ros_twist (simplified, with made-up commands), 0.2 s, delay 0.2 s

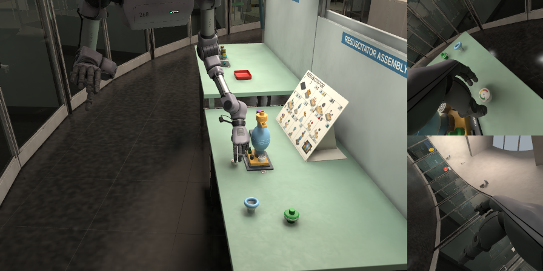R 450 -343 542, 69 -31 -65, 71 12 69, 96, tips 15 -12 123, 26 105 124, 5 106 125, -16 106 122, -40 102 103. L 184 290 52, -1 0 -100, -93 37 1, 59, tips 15 -10 125, 24 -84 125, 5 -84 125, -11 -40 66, -27 -38 59. Base. Camera 1490 -433 916, -82 35 -45, 40 91 -2

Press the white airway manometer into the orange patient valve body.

right_twist: {linear: {x: 0.000, y: 0.000, z: 0.000}, angular: {x: 0.00, y: 0.00, z: 0.00}}
right_gripper: {position: 0.096}
right_thumb: {thumb_x: 0.000, thumb_y: 0.000, thumb_z: 0.000}
right_index: {index_x: 0.000, index_y: 0.000, index_z: 0.000}
right_middle: {middle_x: 0.000, middle_y: 0.000, middle_z: 0.000}
right_ring: {ring_x: 0.000, ring_y: 0.000, ring_z: 0.000}
right_little: {little_x: 0.000, little_y: 0.000, little_z: 0.000}
left_twist: {linear: {x: -0.002, y: -0.007, z: -0.010}, angular: {x: 0.00, y: 0.00, z: 0.00}}
left_gripper: {position: 0.052}
left_thumb: {thumb_x: 0.000, thumb_y: -0.019, thumb_z: 0.000}
left_index: {index_x: 0.000, index_y: 0.024, index_z: 0.000}
left_middle: {middle_x: 0.000, middle_y: 0.027, middle_z: 0.000}
left_ring: {ring_x: 0.000, ring_y: 0.000, ring_z: 0.000}
left_little: {little_x: 0.000, little_y: 0.000, little_z: 0.000}
cmd_vel: {linear: {x: 0.000, y: 0.000}, angular: {z: 0.00}}
